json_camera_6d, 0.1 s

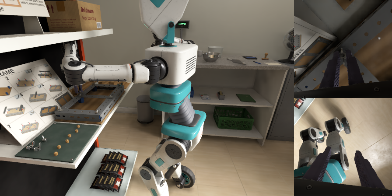R 129 -226 1323, 16 97 15, 86 -22 45, 56. L -407 -45 1010, 1 91 40, 69 -30 66, 15. Base. Camera 435, -1 -92 -40
{"right": {"position": [0.129, -0.226, 1.323], "rotation": [-0.475, -0.058, 0.878, 0.865, -0.216, 0.454], "gripper": 0.056}, "left": {"position": [-0.407, -0.045, 1.010], "rotation": [-0.728, -0.272, 0.630, 0.686, -0.300, 0.663], "gripper": 0.015}, "base": [0.000, 0.000, 0.000]}

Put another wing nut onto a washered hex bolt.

{"right": {"position": [0.129, -0.226, 1.323], "rotation": [-0.475, -0.058, 0.878, 0.865, -0.216, 0.454], "gripper": 0.056}, "left": {"position": [-0.402, -0.042, 1.006], "rotation": [-0.728, -0.268, 0.631, 0.686, -0.301, 0.662], "gripper": 0.000}, "base": [0.000, 0.000, 0.000]}
